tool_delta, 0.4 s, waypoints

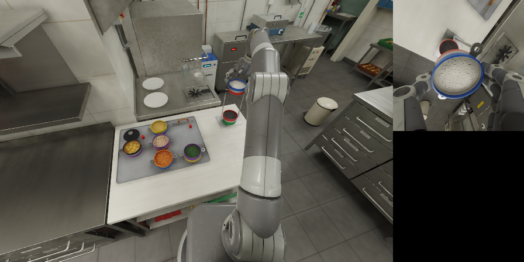R 257 523 808, -8 97 22, -72 -21 66, 104, tips 0 -66 176, 30 55 178, 0 61 178, -30 103 174. Base. Camera 1688, 0 77 64, 100 0 0

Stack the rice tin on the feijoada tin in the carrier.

R515468650500500500485t500536497i500472497m500473498r500506496 B500500500
